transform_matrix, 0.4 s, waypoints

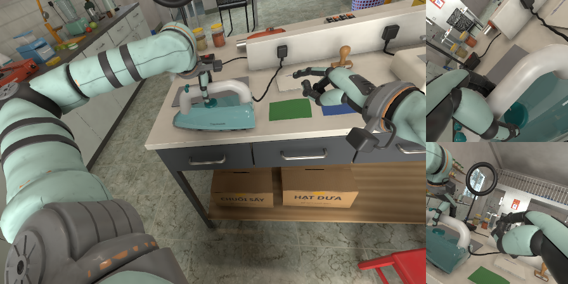R 483 242 174, -9 70 -70, 55 62 56, 0, tips 28 65 79, 24 93 102, 4 34 54. L 441 523 113, 0 1 -100, -69 -72 -1, 47, tips 13 -9 105, 18 -68 106, 4 -68 105. Camera 198 72 429, 29 64 -71, 76 -61 -23
right matrix: -0.832 0.547 -0.088 0.483 0.337 0.625 0.705 0.242 0.441 0.557 -0.704 0.174; gripper: 0.000; thumb: 0.028 0.065 0.079; index: 0.024 0.093 0.102; middle: 0.004 0.034 0.054
left matrix: 0.720 -0.694 0.001 0.441 -0.694 -0.720 0.006 0.523 -0.003 -0.005 -1.000 0.113; gripper: 0.047; thumb: 0.013 -0.009 0.105; index: 0.018 -0.068 0.106; middle: 0.004 -0.068 0.105

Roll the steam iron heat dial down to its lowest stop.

right matrix: -0.832 0.547 -0.088 0.483 0.336 0.625 0.705 0.242 0.441 0.557 -0.704 0.174
left matrix: 0.720 -0.694 0.002 0.441 -0.694 -0.720 0.006 0.523 -0.003 -0.005 -1.000 0.114; gripper: 0.037; thumb: 0.013 -0.015 0.105; index: 0.018 -0.062 0.105; middle: 0.004 -0.062 0.105
